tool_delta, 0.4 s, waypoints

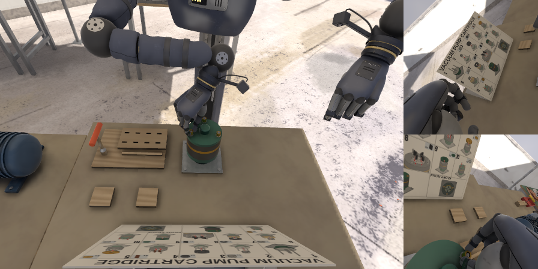R -1 491 449, -2 100 -3, -72 -3 -69, 2, tips 16 35 124, 16 58 125, 7 45 63, -10 42 56, -22 42 51. L 325 340 381, -1 100 -1, 62 1 78, 15, tips 17 -26 106, 17 -68 108, 7 -44 74, -10 -40 66, -21 -39 59. Base. Camera 1490, 5 75 66, 100 -6 0

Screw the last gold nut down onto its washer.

R500501500501502447506t500496500i500503500r500500500l501499500 L501500500500500500501t500501501i500500500m500500500r500501500l500500500 B500500500
